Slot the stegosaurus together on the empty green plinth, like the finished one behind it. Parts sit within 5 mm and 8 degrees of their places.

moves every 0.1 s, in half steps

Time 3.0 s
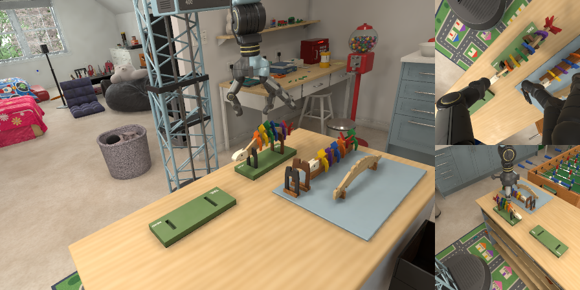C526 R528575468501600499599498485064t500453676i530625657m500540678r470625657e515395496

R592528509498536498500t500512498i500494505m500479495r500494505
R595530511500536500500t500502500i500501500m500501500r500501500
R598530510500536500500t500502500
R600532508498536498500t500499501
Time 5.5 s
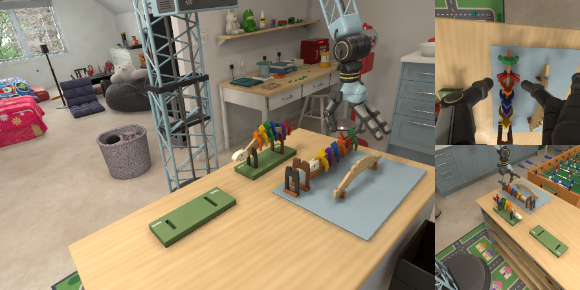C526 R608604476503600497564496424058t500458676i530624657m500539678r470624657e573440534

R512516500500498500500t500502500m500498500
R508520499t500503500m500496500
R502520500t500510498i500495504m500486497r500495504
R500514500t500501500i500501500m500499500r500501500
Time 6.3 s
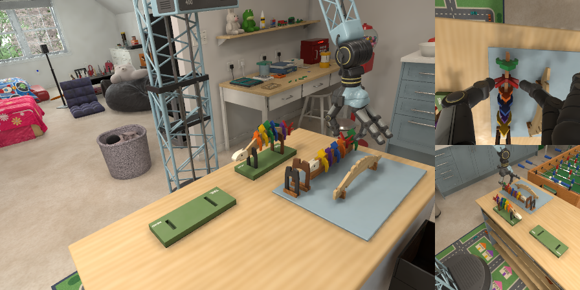C526 R609608476503600497565496424049t500462676i530625656m500534678r470625656e574445534

Rt500510500
Rt500505500m500495500
Rt500505500m500495500
Rt500505499i500498502m500490498r500498502
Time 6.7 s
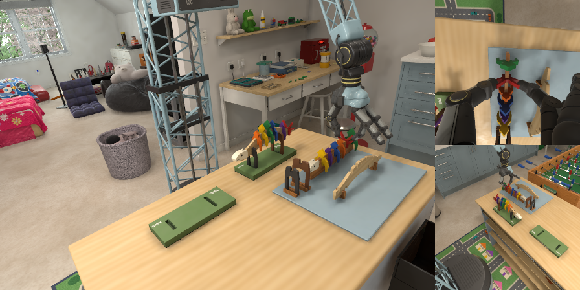C526 R609608476502600497565496424039t500468676i530625656m500530678r470625656e574445534

Rt500516495i500493506m500475491r500493506
Rt500526490i500493506m500462483r500493506
R500500500i500492506m500464484r500492506
R500490500t500523492i500492506m500464485r500492506
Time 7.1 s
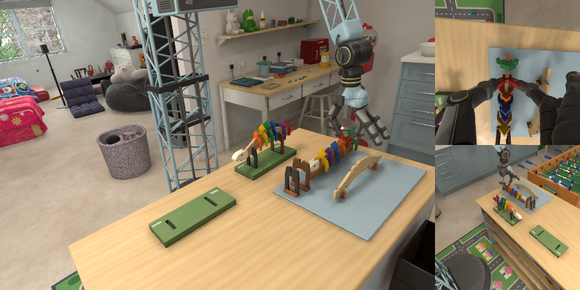C526 R609608476502600497565496424033t500471675i530617664m500528677r470617664e574445534

R500474500t500522493i500492506m500467487r500492506
R500450498t500521493i500492505m500468488r500492505
R505436493i500492505m500469488r500492505
R523444467t500520493i500492505r500492505
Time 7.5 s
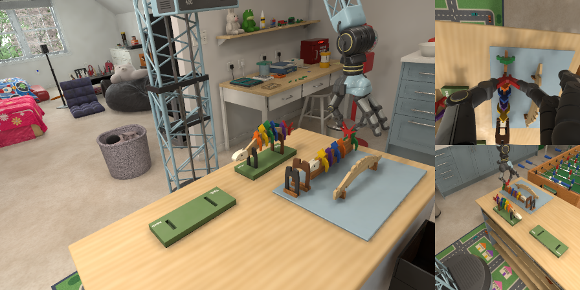C526 R610596474503600497565496424034t500471675i530607670m500528677r470607670e573436535

R541464441i500492505m500470489r500492505
R553490423t500520494i500492504r500492504
R554508419
R549522426e490590472
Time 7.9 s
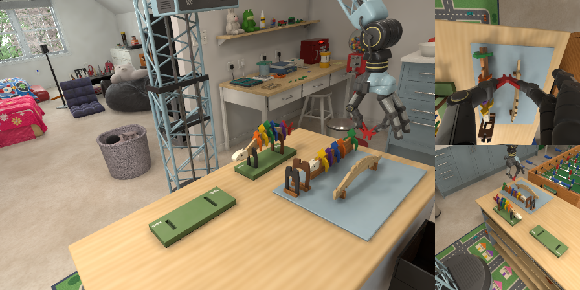C526 R621594458502600497565497424034t500471675i530598675m500528677r470598675e572445531

R541532439i500496501m500471489r500496501
R527546465t500519494m500472490
R510548485t500518494i500498501r500498501
R503538496m500473490
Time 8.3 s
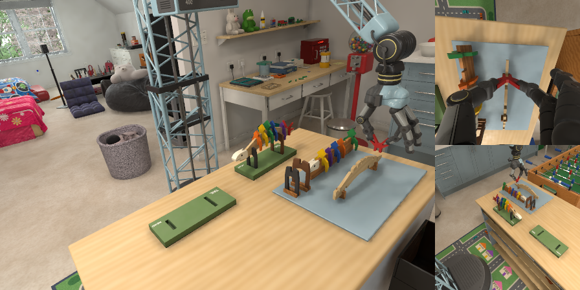C526 R626603452502600497565497424034t500471675i530595676m500528677r470595676e569463527

R500524498
hold
hold
hold
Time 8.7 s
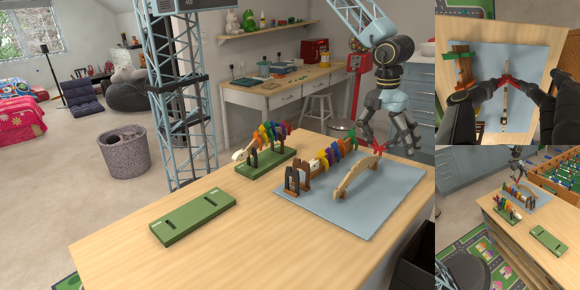C526 R626605452502600497565496424034t500471675i530595676m500528677r470595676e568466526

hold
R500506502
R497508504498500498500
R498512502
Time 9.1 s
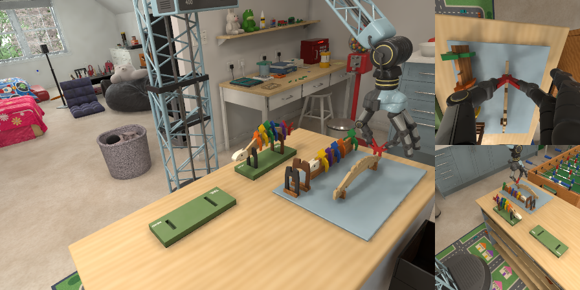C526 R626605452503600496565495424034t500471675i530595676m500528677r470595676e568465526

R500516502
R498522500
R498522498
R496524497
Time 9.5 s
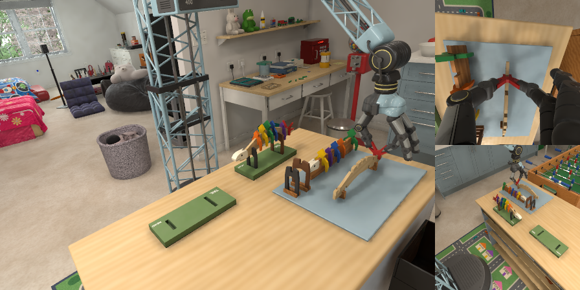C526 R626609452503600496565495424034t500471675i530595676m500528677r470595676e568468526

R496526497
R496528497
R496526497
R496520499
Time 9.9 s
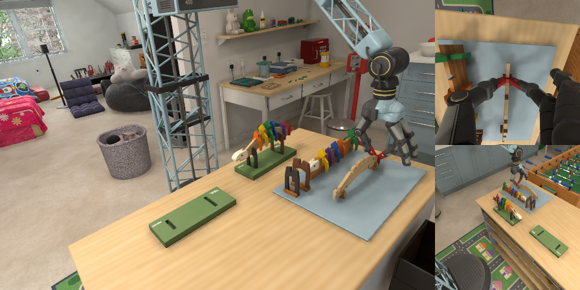C526 R625613452504600496565495424034t500471675i530595676m500528677r470595676e566473525

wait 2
Rt500514496m500479494
Rt500505499m500493499
Rt500499500m500500501
Rm500501500
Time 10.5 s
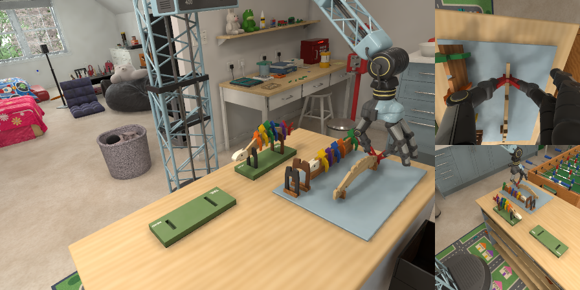C526 R625613452504600496565495424035t500469675i530595676m500528677r470595676e566473525

hold
Rt500500499m500502501
Rt500498500m500505502
Rt500493500i500510495m500510502r500510495
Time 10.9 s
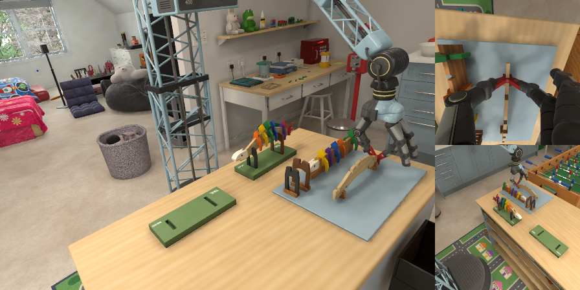C526 R625613452504600496565495424037t500468675i530595676m500528676r470595676e566473525

Rt500491500i500517491m500513502r500517491
Rt500491501i500517490m500515503r500517490
Rt500496501i500516489m500512503r500516489
Rt500499500i500514490m500501500r500514490
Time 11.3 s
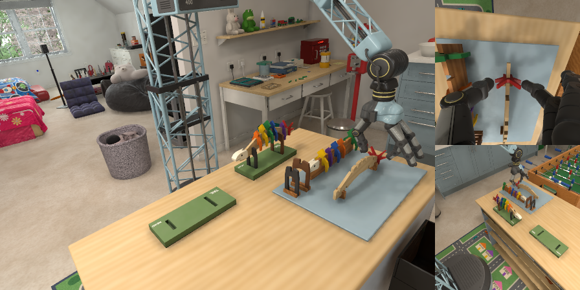C526 R625614452503600496565495424059t500459676i530613666m500542679r470613666e566474525

R500498500t500498500i500511492m500500499r500511492
R500488500t500494500i500506495m500503499r500506495
R500474498t500492500m500506500
R498450498i500502498r500502498
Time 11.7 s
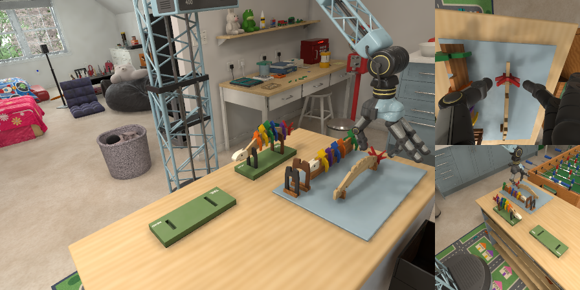C526 R625611452504600496565495424066t500455676i530622659m500544678r470622659e567470525

R490434499
R461436488
R426456478502500502500e494418487
R405476471
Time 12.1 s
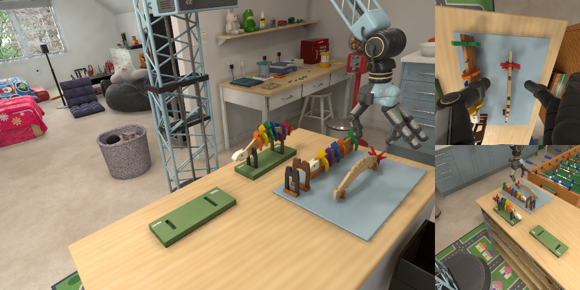C526 R617599449504600496565494424071t500452676i530623659m500546678r470623659e568453524

R403488470
R401492470
R401494472502500502500
R401494470
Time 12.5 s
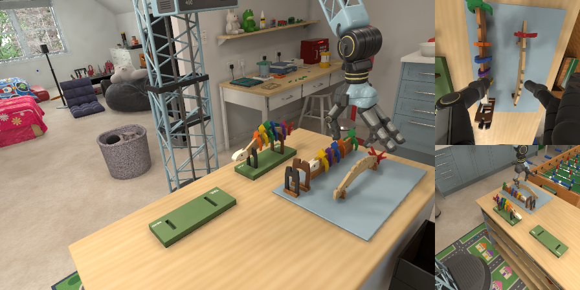C526 R596596443503600496565495424072t500451676i530623659m500546678r470623659e561443516

R401496470e463466462
R401496470e461468462
R403496472e457472460
R407498471502500502500e455476461
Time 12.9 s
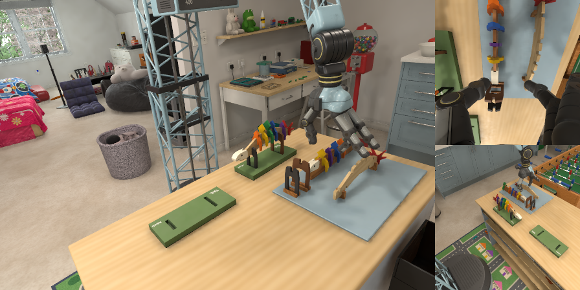C526 R575595436503600497565496424072t500451676i530623659m500546678r470623659e552436507

R413504474e459486464
R430510478e464490471
R448516485e469500473
R469518492e484506486
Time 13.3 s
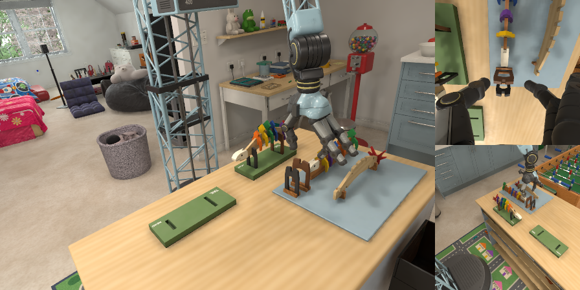C526 R559596432502600497565497424072t500451676i530623659m500546678r470623659e543435500

R484518496e495510493
R496512499e500506498
Re500498500
hold
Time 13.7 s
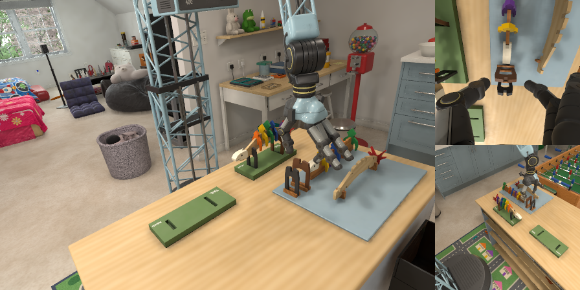C526 R557598431502600498565497424072t500451676i530623659m500546678r470623659e543437499

hold
hold
hold
R500504500
hold
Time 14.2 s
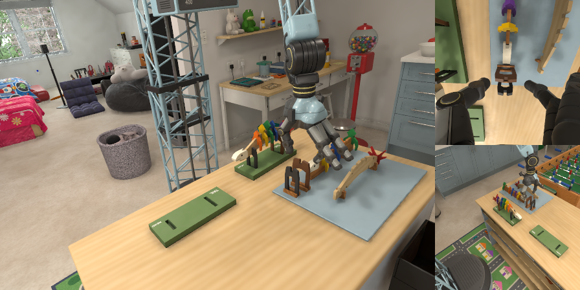C526 R557599431502600497565497424072t500451676i530623659m500546678r470623659e543437499

hold
hold
R500516502
R498532502
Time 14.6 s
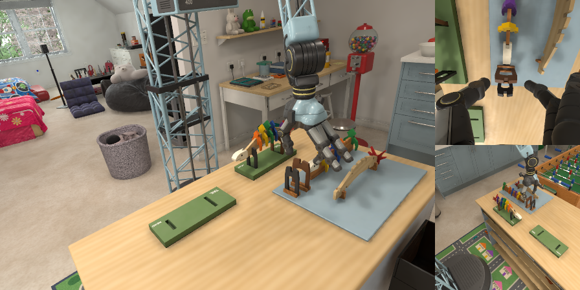C526 R557601431502600498565497424072t500451676i530623659m500546678r470623659e543438499

R498548502500502500500
R498554498t500502500i500502498m500498500r500502498
R498546502m500496500
R498530500t500509499i500499500m500486498r500499500
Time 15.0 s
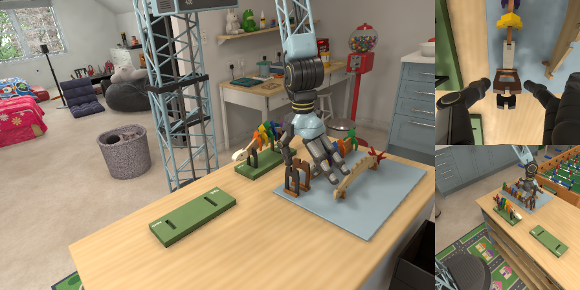C526 R557610431501600498565497424068t500453676i530622660m500544678r470622660e542447497

R500514500t500501500i500503498m500499500r500503498
Rt500500501i500505496r500505496
Rt500498501i500504497r500504497
Rt500502500i500502498m500498500r500502498
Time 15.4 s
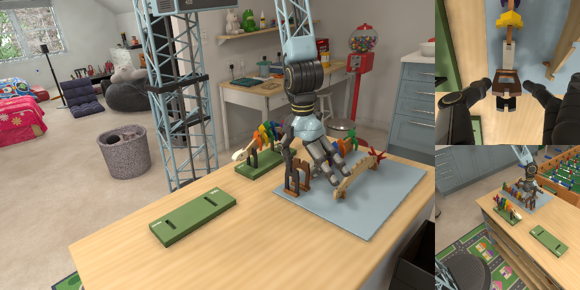C526 R557611431502600497565497424066t500454676i530624658m500543678r470624658e542448497

Rt500505500i500501499m500495500r500501499
Rt500505500
Rt500505500i500502498m500495500r500502498
Rt500505499m500493499
Rt500515497i500499501m500476494r500499501
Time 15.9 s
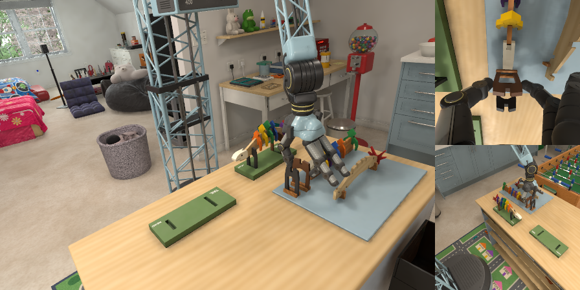C526 R557611431502600497565497424056t500459676i530622659m500538678r470622659e542448497

R500500500t500525493i500495504m500462487r500495504
R500488500t500525493i500492506m500463487r500492506
R500472500i500491507m500466488r500491507e503464506
R498444500t500522494i500492506m500469490r500492506e505442509
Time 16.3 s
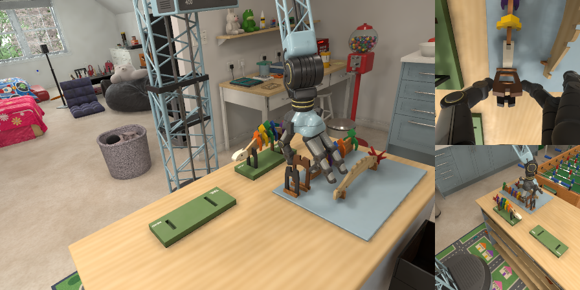C526 R557607431502600497565497424053t500460676i530614666m500537678r470614666e542445497

R492420499t500520495i500492505m500471491r500492505e501420510
R480404497t500518496i500494504m500473492r500494504e493406509
R464406495i500495503m500474493r500495503e481406505
R439428489t500517496i500494503r500494503e465422493
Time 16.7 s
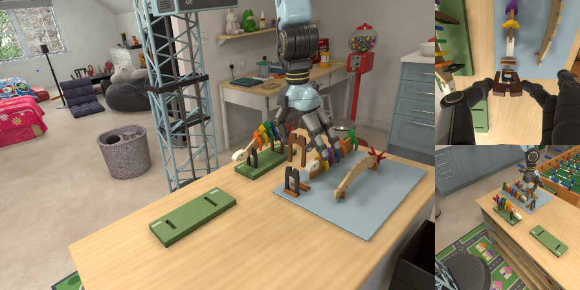C526 R551587430502600497565496424054t500460676i530606671m500537678r470606671e540427499

R415458484502500500500i500496502m500475493r500496502e450444481
R400494482i500496502r500496502e440474467
R396518481502500498500i500495502r500495502e433496458
R395532483
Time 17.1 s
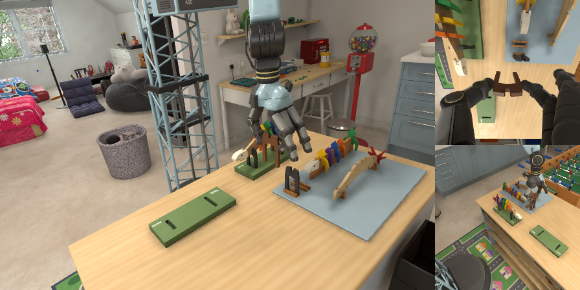C526 R530586427503600498565497424054t500460676i530599674m500537678r470599674e528421492

R395532483502502500500t500516497i500496502m500476494r500496502
R395532483i500496501r500496501
R398530482
R398530482500500498500
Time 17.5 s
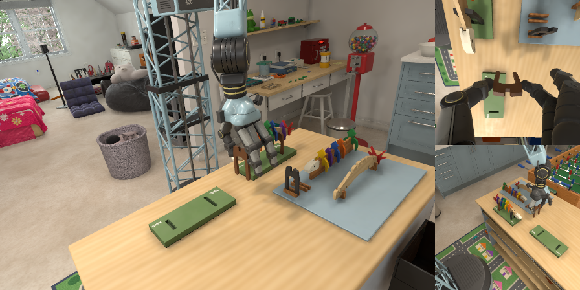C526 R508593423502600499564497423054t500460676i530594676m500537678r470594676e512425483

R397532484
R399534484
R409536485500502500500e437526477
R431538488m500477494e452528483
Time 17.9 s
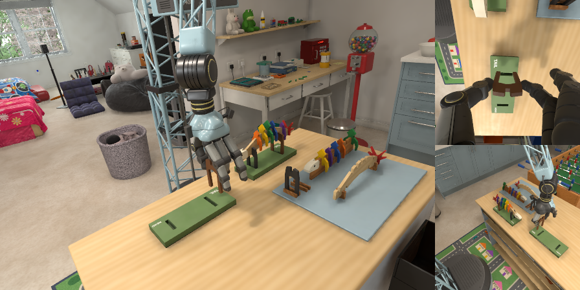C526 R487600419503600499564497423054t500460676i530594676m500537678r470594676e496430477

R450540493e465530487
R474534496e481526491
R492526501e492514497
R500514500e500504500
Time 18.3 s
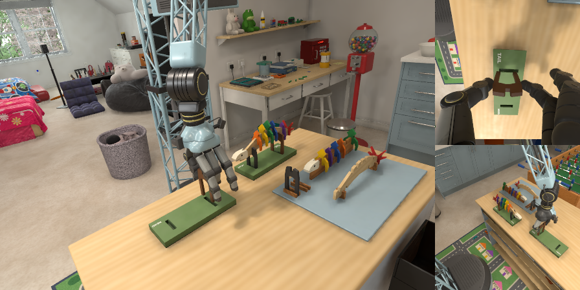C526 R482606419503600499564497423054t500460676i530594676m500537678r470594676e491437475

Re504500501
hold
hold
R504500499
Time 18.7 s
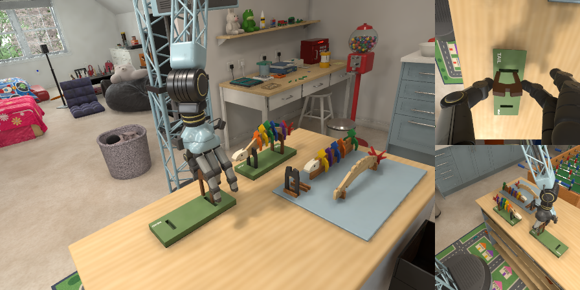C526 R482606418503600499563497423054t500460676i530594676m500537678r470594676e491437475

R508498497
R508498497
R506500497
R504504499
